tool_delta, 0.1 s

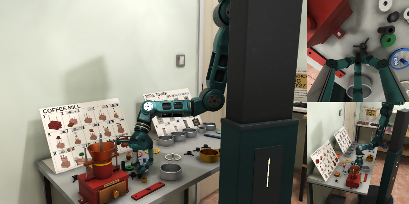R -56 441 909, 0 100 0, 48 0 88, 8, tips 0 -15 152, 14 8 151, -5 3 151. Base. Camera 481, 0 18 98, 100 2 0

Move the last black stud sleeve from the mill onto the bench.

R500500500500500500492t500505498i495496498m503497498 B500500500
